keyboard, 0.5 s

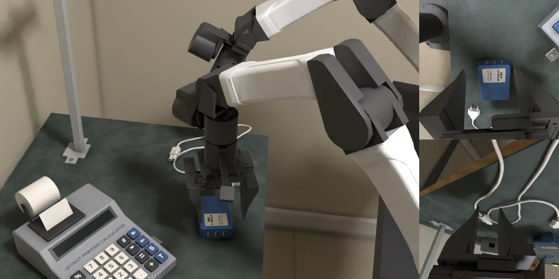R 26 704 979, -41 86 -30, 71 10 -69, 30. L 54 675 662, 3 100 -4, -99 3 -12, 75. Camera 746, 3 60 80, 100 -5 0

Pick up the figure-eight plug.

R> a46 r4 s14 i4 q13 j3
